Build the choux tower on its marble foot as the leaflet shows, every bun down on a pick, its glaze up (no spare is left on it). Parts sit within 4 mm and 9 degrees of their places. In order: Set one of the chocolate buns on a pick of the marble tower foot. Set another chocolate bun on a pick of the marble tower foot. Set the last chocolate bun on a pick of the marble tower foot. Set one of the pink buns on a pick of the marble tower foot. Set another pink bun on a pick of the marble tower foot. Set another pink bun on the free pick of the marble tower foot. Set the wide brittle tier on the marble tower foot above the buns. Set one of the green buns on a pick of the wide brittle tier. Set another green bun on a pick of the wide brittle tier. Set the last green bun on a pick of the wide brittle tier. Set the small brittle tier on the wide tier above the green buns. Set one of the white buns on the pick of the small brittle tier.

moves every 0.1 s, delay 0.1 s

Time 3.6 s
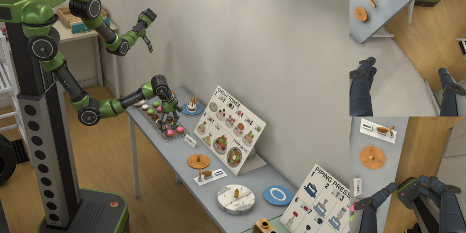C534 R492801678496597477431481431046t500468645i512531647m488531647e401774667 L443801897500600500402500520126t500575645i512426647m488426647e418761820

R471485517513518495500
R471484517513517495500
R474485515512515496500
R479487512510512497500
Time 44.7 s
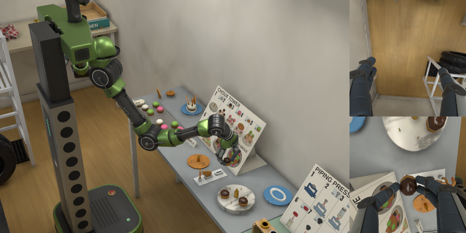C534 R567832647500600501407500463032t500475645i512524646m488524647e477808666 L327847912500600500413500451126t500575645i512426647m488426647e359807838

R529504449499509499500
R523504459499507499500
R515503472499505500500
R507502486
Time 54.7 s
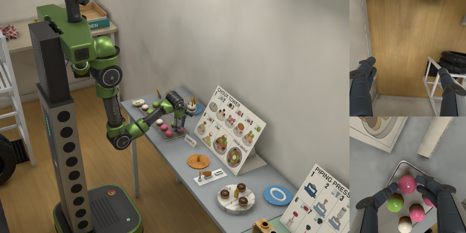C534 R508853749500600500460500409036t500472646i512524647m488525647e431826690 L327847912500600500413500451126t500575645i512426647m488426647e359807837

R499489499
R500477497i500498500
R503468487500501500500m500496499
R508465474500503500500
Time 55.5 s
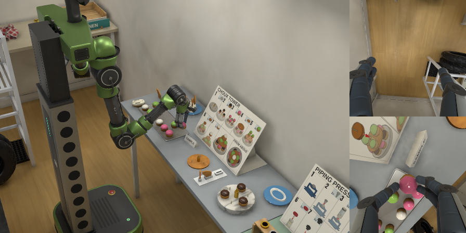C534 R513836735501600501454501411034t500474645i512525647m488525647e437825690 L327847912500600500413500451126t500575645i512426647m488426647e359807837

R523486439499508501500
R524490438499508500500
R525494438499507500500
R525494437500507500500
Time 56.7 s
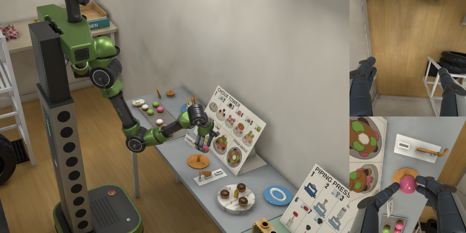C534 R541828669500600501432501427033t500474645i512524647m488525647e460818675 L327847912500600500413500451126t500575645i512426647m488426647e359807838

R524500437499506500500
R523501437499506500500
R522503437499506499500
R521504436499506499500
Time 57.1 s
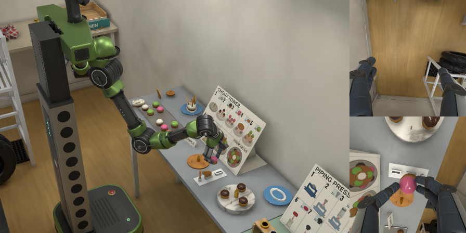C534 R550829647500600501426500433032t500474645i512523646m488524647e468812665 L327847912500600500413500451126t500575645i512426647m488426647e359807838

R521504436500506499500
R520505437500506500500
R521506437500506500500
R520506439499506500500
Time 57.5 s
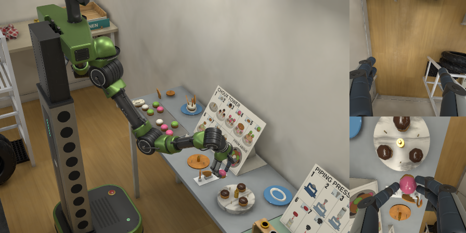C534 R558831624500600501421500438032t500474645i512523646m488524647e476804653 L327847912500600500413500451126t500575645i512426647m488426647e359807838

R517506448499505499500
R512505460499504499500
R507503477
hold
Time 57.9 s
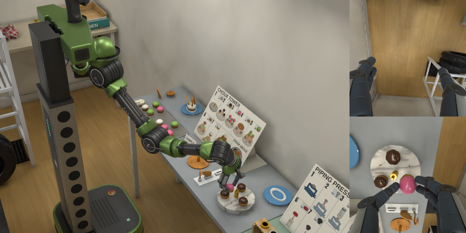C534 R564833607500600501418500443032t500474645i512523646m488524647e481795645 L327847912500600500413500451126t500575645i512426647m488426647e359807838

hold
hold
hold
hold
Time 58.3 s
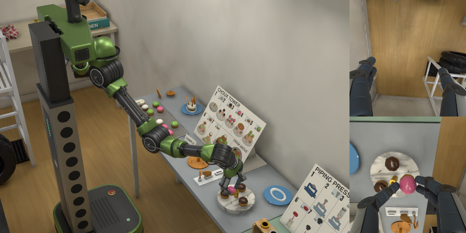C534 R564833605500600500418500443032t500474645i512523646m488524647e481795645 L327847912500600500413500451126t500575645i512426647m488426647e359807838

hold
hold
hold
R499499501
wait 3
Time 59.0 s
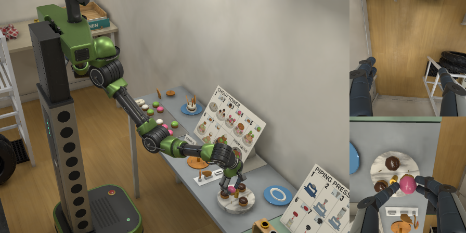C534 R564833606500600500418500443032t500474645i512523646m488524647e481795645 L327847912500600500413500451126t500575645i512426647m488426647e359807837

R502510495
R504520492
R503525492
R501522495
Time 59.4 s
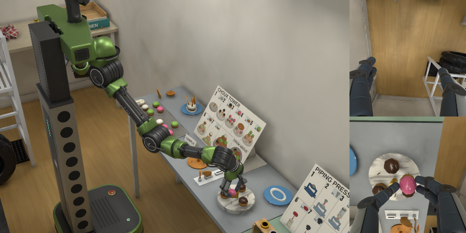C534 R565839604500600500418500443032t500474645i512523646m488524647e482794644 L327847912500600500413500451126t500575645i512426647m488426647e359807838

R499518498
R499515500
R499512500
R499509500
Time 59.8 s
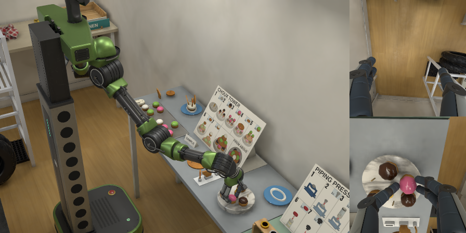C534 R565845603500600500418500443032t500475645i512523646m488524647e481794644 L327847912500600500413500451126t500575645i512426647m488426647e359807838

R500507500
R500506500
hold
Rt500503499i500499500
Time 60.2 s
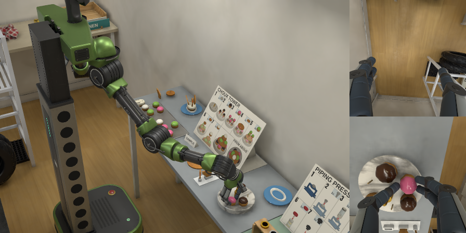C534 R565847603500600500418500443031t500475645i512523646m488524647e481794644 L327847912500600500413500451126t500575645i512426647m488426647e359807838

hold
hold
Rt500501500i500499500m500498500
Rt500499500i500499500m500499500
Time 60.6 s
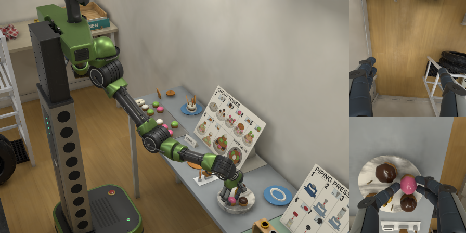C534 R566847604500600500418500443031t500476645i512524646m488524647e481794644 L327847912500600500413500451126t500575645i512426647m488426647e359807838

Rt500498500i500501500m500501500
Rt500496500i500503500m500503500
Rt500495500i500504500m500504500
Rt500497500
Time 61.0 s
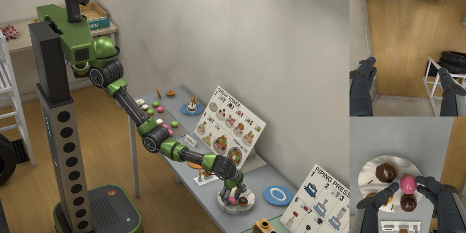C534 R566847604500600500418500443037t500472645i512526647m488527647e481794644 L327847912500600500413500451126t500575645i512426647m488426647e359807838

hold
hold
R499494500i500501500m500501500
R499485500t500499501
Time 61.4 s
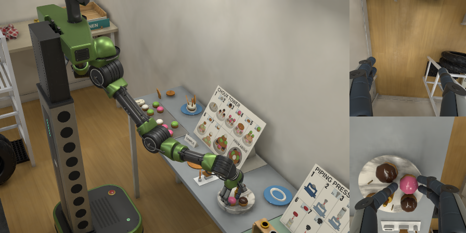C534 R566847604500600500418500443040t500471645i512528647m488529647e481794644 L327847912500600500413500451126t500575645i512426647m488426647e359807838

R493476504i500501500
R481471512500499500500t500499500i500501500
R471472524500497500500
R465475538500495500500
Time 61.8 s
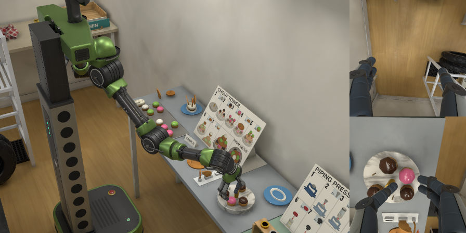C534 R561838607501600500418500442042t500470645i512529647m488529647e477799647 L327847912500600500413500451126t500575645i512426647m488426647e359807838

R465479549500494500500
R466484556501494501500
R468488559501494501500
R470492560501494501500
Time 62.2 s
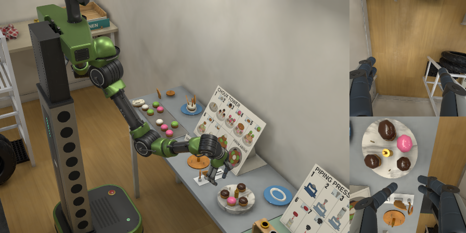C534 R549831626501600500423501437042t500470645i512529647m488529647e468810657 L327847912500600500413500451126t500575645i512426647m488426647e359807837

R471494561501494501500
R471496561501494501500
R471498561501494501500
R471500561501494501500
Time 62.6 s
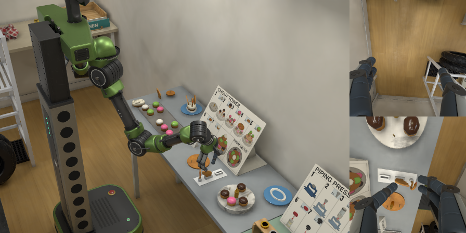C534 R538829648501600500428500431042t500470645i512529647m488529647e459818668 L327847912500600500413500451126t500575645i512426647m488426647e359807837

R471502561500494500500
R471504560500494500500
R471507560501494500500
R472508560501494501500
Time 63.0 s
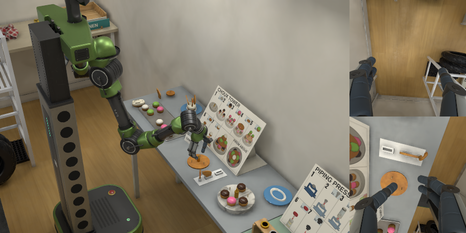C534 R528831669501600499433500426042t500470645i512529647m488529647e447823678 L327847912500600500413500451126t500575645i512426647m488426647e359807837

R472508560501494501500
R472508559501494500500
R471508559501494500500
R471509559501494500500
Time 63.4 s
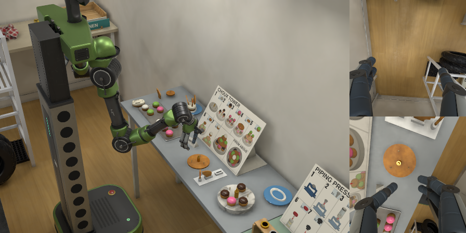C534 R518834691501600499438500421042t500470645i512529647m488529647e435825685 L327847912500600500413500451126t500575645i512426647m488426647e359807838

R471509559501493500500
R472509559501493500500
R472508558501494500500
R472508559501494500500
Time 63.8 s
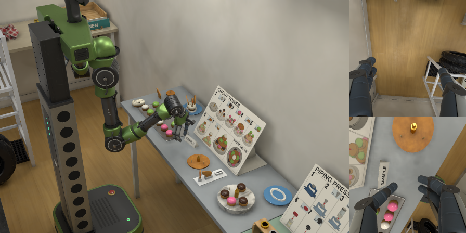C534 R507837713501600499445500416042t500470645i512529647m488529647e425826686 L327847912500600500413500451126t500575645i512426647m488426647e359807838

R471509559501494500500
R471510559501494500500
R474510553501495501500
R479508543501496500500
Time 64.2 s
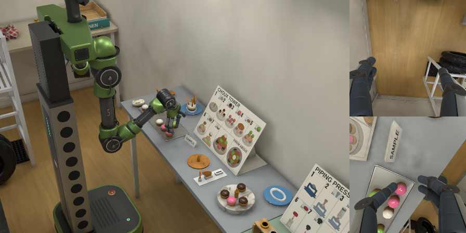C534 R497840734500600499451499413042t500470645i512529647m488529647e421826684 L327847912500600500413500451126t500575645i512426647m488426647e359807837

R487506528501497500500
R493503514
hold
hold
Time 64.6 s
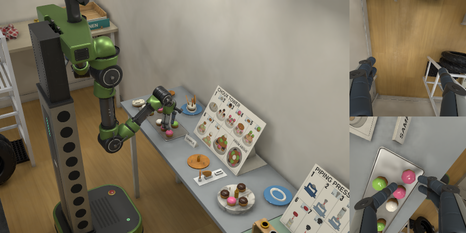C534 R493842742501600499454500411042t500470645i512529647m488529647e421826684 L327847912500600500413500451126t500575645i512426647m488426647e359807837

hold
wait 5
R500500498
R500500497
hold
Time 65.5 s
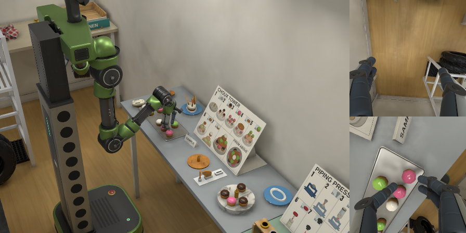C534 R493842741500600500454500411042t500470645i512529647m488529647e421826684 L327847912500600500413500451126t500575645i512426647m488426647e359807837

hold
hold
R499511499
R499522499
R499526498
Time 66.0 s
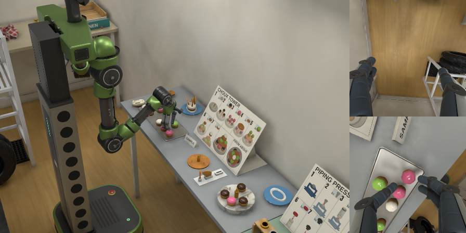C534 R493844741500600500454500411042t500470645i512529647m488529647e420826683 L327847912500600500413500451126t500575645i512426647m488426647e359807837

R499523498
R499517499
R499513499
R500507499
